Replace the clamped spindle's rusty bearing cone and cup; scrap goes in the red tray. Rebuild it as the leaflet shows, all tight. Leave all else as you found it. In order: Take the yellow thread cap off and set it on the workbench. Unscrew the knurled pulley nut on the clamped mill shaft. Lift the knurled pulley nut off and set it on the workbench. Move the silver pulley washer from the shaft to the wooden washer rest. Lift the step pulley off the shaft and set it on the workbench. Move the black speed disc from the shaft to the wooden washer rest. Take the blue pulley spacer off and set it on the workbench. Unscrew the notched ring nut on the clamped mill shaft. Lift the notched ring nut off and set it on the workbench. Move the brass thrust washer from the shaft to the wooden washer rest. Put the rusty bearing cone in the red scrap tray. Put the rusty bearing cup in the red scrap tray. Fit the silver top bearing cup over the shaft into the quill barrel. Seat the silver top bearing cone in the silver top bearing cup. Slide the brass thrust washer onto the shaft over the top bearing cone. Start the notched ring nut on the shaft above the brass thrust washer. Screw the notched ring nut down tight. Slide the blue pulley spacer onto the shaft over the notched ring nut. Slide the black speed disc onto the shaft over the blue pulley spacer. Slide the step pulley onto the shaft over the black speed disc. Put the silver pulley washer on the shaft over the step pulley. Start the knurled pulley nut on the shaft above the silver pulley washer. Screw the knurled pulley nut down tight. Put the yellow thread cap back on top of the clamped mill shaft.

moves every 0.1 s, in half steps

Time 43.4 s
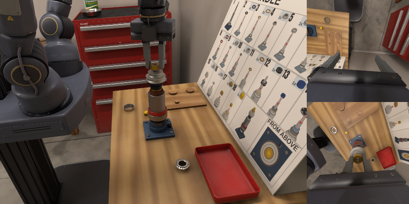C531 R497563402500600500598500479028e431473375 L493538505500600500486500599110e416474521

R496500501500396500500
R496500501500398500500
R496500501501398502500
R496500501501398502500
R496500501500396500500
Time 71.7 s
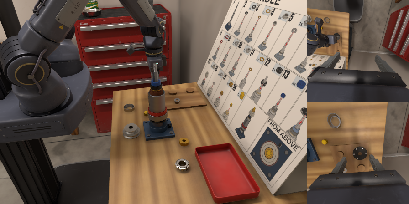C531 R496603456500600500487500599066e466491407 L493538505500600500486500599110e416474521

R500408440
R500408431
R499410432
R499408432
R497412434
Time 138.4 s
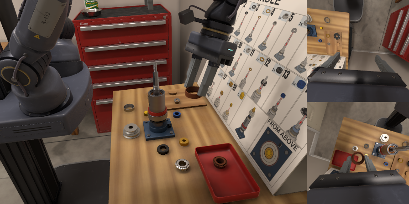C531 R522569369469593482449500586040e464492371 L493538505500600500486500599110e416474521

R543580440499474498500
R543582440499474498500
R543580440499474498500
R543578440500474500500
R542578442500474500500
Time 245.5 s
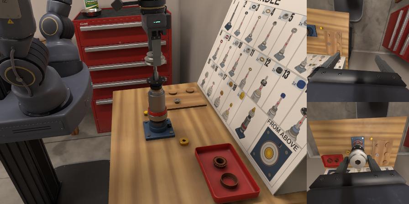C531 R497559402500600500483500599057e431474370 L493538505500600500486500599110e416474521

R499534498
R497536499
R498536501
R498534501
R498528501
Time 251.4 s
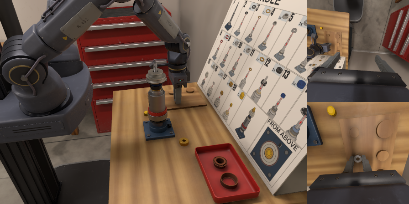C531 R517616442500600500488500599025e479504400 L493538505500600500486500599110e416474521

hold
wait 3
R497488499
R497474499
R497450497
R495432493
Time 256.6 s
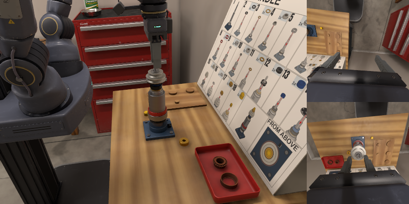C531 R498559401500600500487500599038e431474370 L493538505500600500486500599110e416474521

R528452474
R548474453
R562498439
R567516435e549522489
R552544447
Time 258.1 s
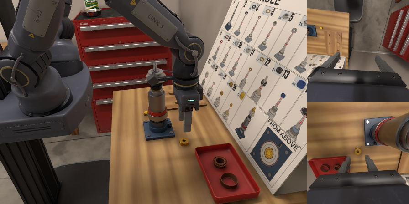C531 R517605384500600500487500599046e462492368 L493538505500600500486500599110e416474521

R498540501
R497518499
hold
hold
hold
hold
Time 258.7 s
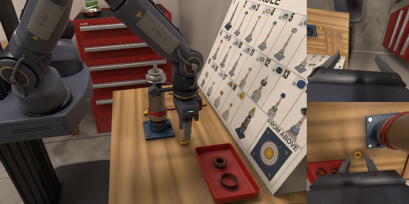C531 R517611384500600500487500599046e465495369 L493538505500600500486500599110e416474521

R498508501
R498518501
R497530499
R499534498
R500530500
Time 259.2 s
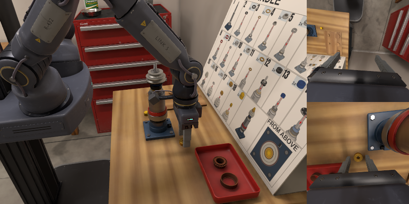C531 R517618384500600500487500599046e469498369 L493538505500600500486500599110e416474521

R498520501
hold
hold
R498500501
R498500501500500500460
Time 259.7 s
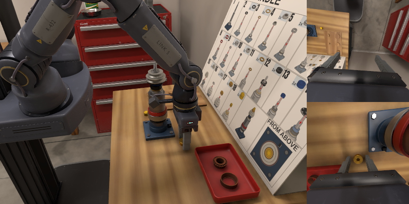C531 R517620384500600500487500599046e470500369 L493538505500600500486500599110e416474521

R498498501500500500460
R498498501500500500460
hold
R498498501500500500466
hold
R500498500
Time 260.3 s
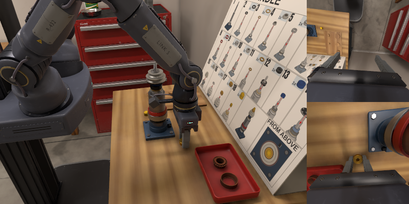C531 R517620384500600500487500599028e470500369 L493538505500600500486500599110e416474521

hold
hold
hold
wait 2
R498486501
R498470501
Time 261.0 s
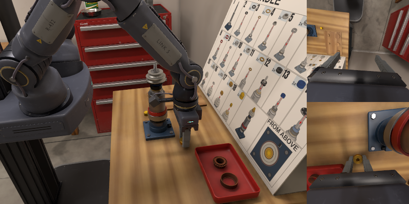C531 R517618384500600500488500599028e470499369 L493538505500600500486500599110e416474521

R498448501
R498426501
R498406501
R498396501
R500388500e448460493
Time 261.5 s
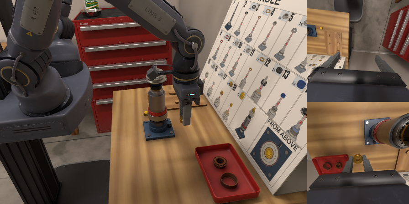C531 R517595384500600500488500599028e459489369 L493538505500600500486500599110e416474521

R498390501e450466494
R497392499
R498394501
R498392501
R496396501500498500500
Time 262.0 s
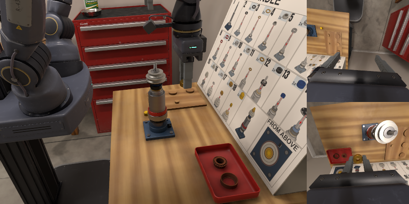C531 R517566384500600500487500599028e446481368 L493538505500600500486500599110e416474521

R490414508500490500500
R486436512500482500500
R483458516500472500500
R483472516500466500500
R479482517500464500500
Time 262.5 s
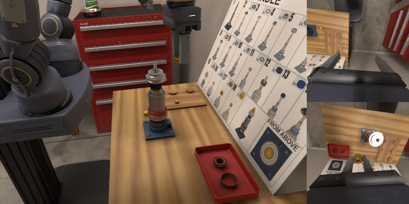C531 R513553388500600500465500594028e439478368 L493538505500600500486500599110e416474521

R478486520500464500500
R475488523500464500500
R473492524500462500500
R473496524500462500500
R475498523500464500500
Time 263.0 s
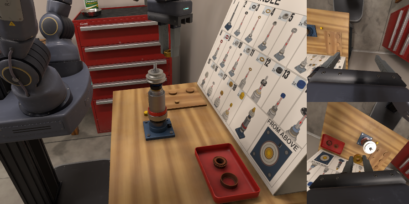C531 R507551394500600500435500576028e434476368 L493538505500600500486500599110e416474521

R475498523500464500500
R475498523500464500500
R474498521500464500500
R476500520500464500500
R479502517500464500500
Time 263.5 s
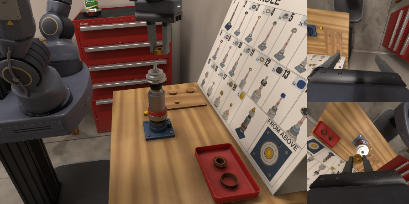C531 R501551399500600500413500550028e431475368 L493538505500600500486500599110e416474521

R483504516500464500500
R486506512500464500500
R488510509500462500500
R491514506500464500500
R493516505500464500500
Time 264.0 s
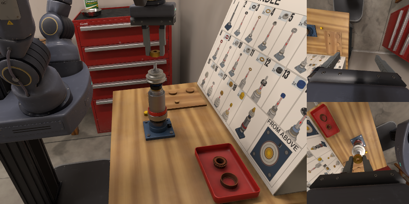C531 R498554402500600500402500518028e430475368 L493538505500600500486500599110e416474521

R494514502500464500500
R498510501500464500500
R498508501500464500500
R498504501500466500500
R497500499500480500500
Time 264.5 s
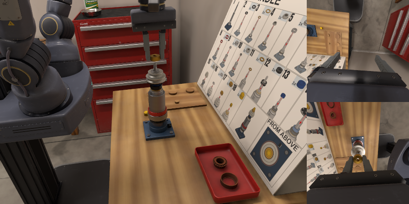C531 R498557402500600500401500485028e431475367 L493538505500600500486500599110e416474521

R497498499500494500500
hold
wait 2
R498506501
R496512501
R496520500
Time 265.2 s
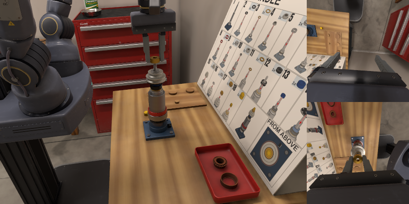C531 R497559402500600500401500484028e431475367 L493538505500600500486500599110e416474521

R497524499
R499522498
R498516501
R498506501
hold
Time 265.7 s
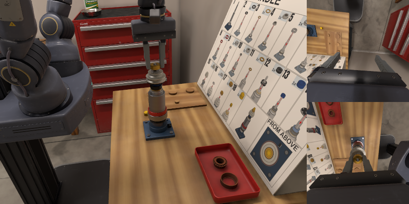C531 R497563402500600500401500484028e433476367 L493538505500600500486500599110e416474521

R498500501
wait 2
R498500501500544500500
R498500501500590500500
R498500501500608500500
R498500501500610500500
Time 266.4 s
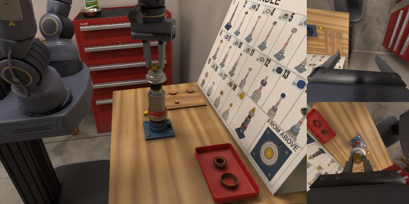C531 R497563402500600500411500545028e433475368 L493538505500600500486500599110e416474521

R498500501500610500500
R498500501500610500500
R498500501500610500500
R498500501500610500500
R498500501500610500500
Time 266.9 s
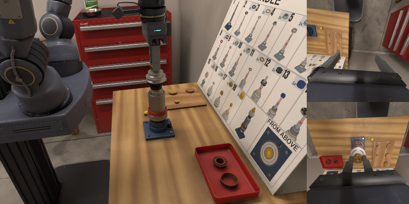C531 R497563402500600500492500600028e432474370 L493538505500600500486500599110e416474521

R498500501500610500500
R498500501500610500500
R498500501500608500500
R498500501500612500500
R498500501500612500500
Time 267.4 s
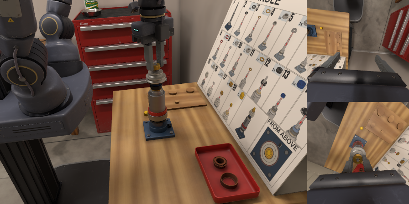C531 R497563402500600500581500559028e432474372 L493538505500600500486500599110e416474521

R498500501500612500500e503500501
R498500501500610500500
R498500501500608500500
R498500501500610500500
R498500501500612500500
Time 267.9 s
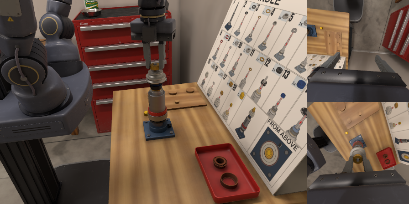C531 R497563402500600500592500461028e431473373 L493538505500600500486500599110e416474521

R498500501500604500510
R498500501500564500509
R498500501500524500500
hold
hold
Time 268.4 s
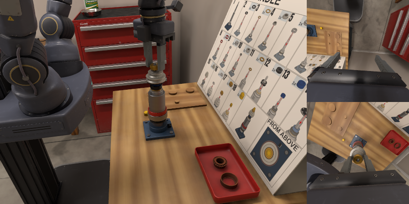C531 R497564402500600500570500429037e431473374 L493538505500600500486500599110e416474521

hold
R497498499500492500500
R498498501500454500500
R498498501500412500500
R497500499500392500500
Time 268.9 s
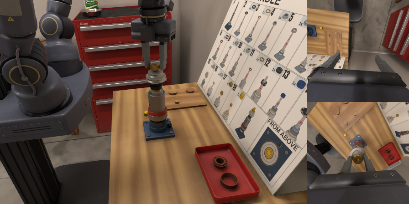C531 R497563402500600500590500456037e431473374 L493538505500600500486500599110e416474521

R497500499500388500500
R497498499500386500500
R498498501500386500500
R498498501500388500500
R498500501500388500500
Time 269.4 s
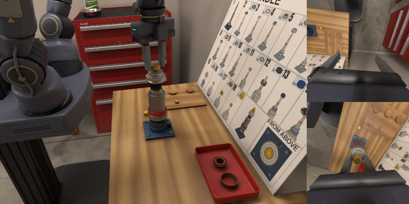C531 R497563402500600500577500564037e432474372 L493538505500600500486500599110e416474521

R497500499500388500500
R497500499500388500500
R498498501500386500500
R498498501500388500500
R497498499500388500500
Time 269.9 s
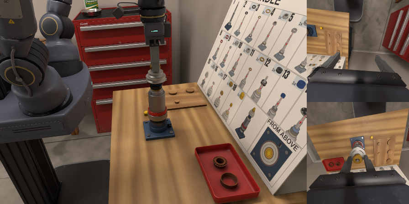C531 R497563402500600500484500599037e432474370 L493538505500600500486500599110e416474521

R497498499500388500500
R498500501500388500500
R500500500500386500500
R500498500500388500500
R497498499500390500500
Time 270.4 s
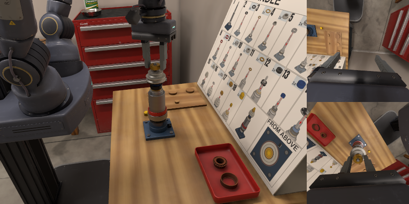C531 R498563402500600500406500535037e433475369 L493538505500600500486500599110e416474521

R496498500500388500500
R497498499500388500500e504508488
R498500501500388500500
R498500501500388500500
R498498501500390500500
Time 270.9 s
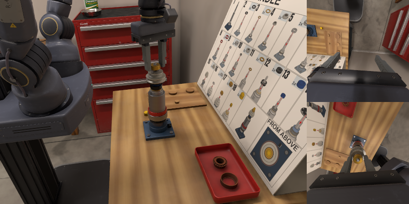C531 R497564402500600500416500445037e434477366 L493538505500600500486500599110e416474521

R498498501500388500500
R498498501502386499500
R497500499502394499500
R497500499500436500500
R498498501500476500500
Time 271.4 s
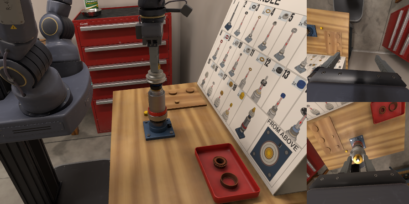C531 R497564402500600500493500400037e434478364 L493538505500600500486500599110e416474521

hold
R497498499499500498463
hold
R498500501500500500500
hold
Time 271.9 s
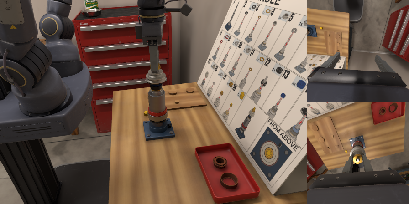C531 R497563402500600500493500400029e434477364 L493538505500600500486500599110e416474521

hold
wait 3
R498500501500546500500
R498500501500594500500
R498500501500610500500
R498500501500612500500
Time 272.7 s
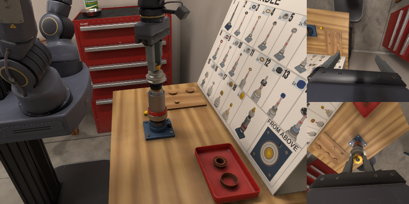C531 R497563402500600500451500413028e434477366 L493538505500600500486500599110e416474521

R498500501500612500500
R498500501500610500500
R498500501500610500500
R498500501500612500500
R498500501500612500500
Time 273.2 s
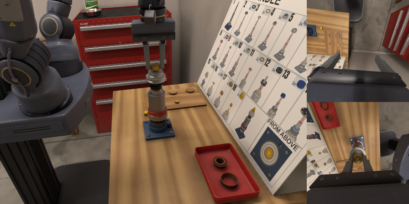C531 R497564402500600500400500508028e433476368 L493538505500600500486500599110e416474521

R498500501500612500500
R498500501500612500500
R498500501500612500500
R498500501500614500500
R498500501500612500500
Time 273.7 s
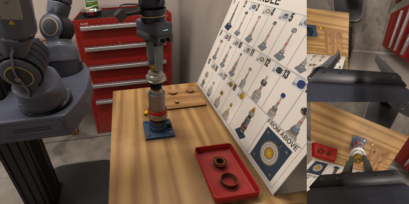C531 R497564402500600500449500586028e432475370 L493538505500600500486500599110e416474521

R498500501500610500500
R498500501500610500500
R498500501500610500500
R498500501500612500500
R496500501500612500500
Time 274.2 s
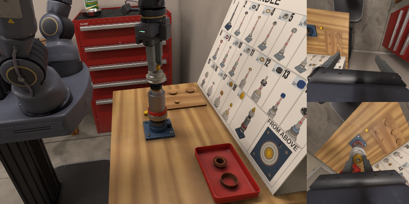C531 R497564402500600500557500582028e432474372 L493538505500600500486500599110e416474521

R496500501500612500500
R498500501500612500500e503500501
R498500501500610500500
R498500501500612500500
R498500501500612500500
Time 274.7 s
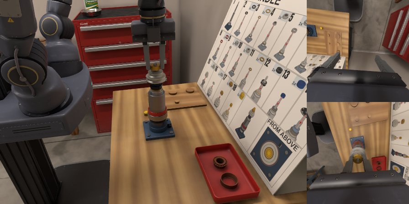C531 R497564402500600500600500492028e431473373 L493538505500600500486500599110e416474521

R498500501500612500500
R498500501500604500510
R498500501500566500508
hold
hold
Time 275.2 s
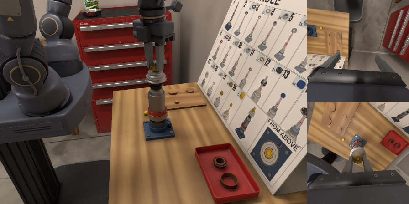C531 R497564402500600500571500429028e431473375 L493538505500600500486500599110e416474521

R498500501500500500500
R498498501
R498498501500492500500
R498498501500456500500
R497500499500416500500
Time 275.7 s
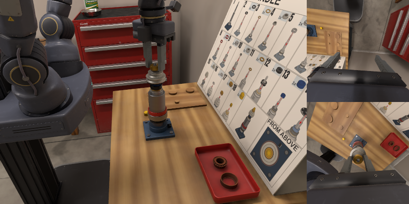C531 R497564402500600500580500440036e431473374 L493538505500600500486500599110e416474521

R497498499500396500500
R497498499500392500500
R498498501500394500500
R498500501500392500500
R498500501500392500500
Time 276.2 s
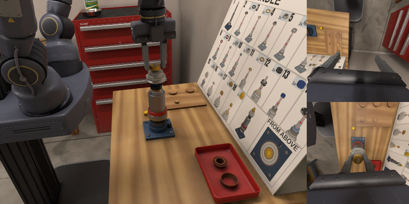C531 R497564402500600500594500533036e432474373 L493538505500600500486500599110e416474521

R497498499500394500500
R497498499500390500500
R497498499500392500500
R498500501500392500500
R498500501500392500500
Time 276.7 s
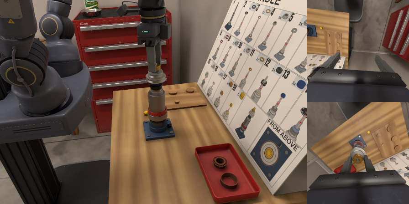C531 R497564402500600500523500597036e432474371 L493538505500600500486500599110e416474521

R498498501500392500500
R497498499500390500500
R497500499500392500500
R498500501500392500500
R500498500500392500500
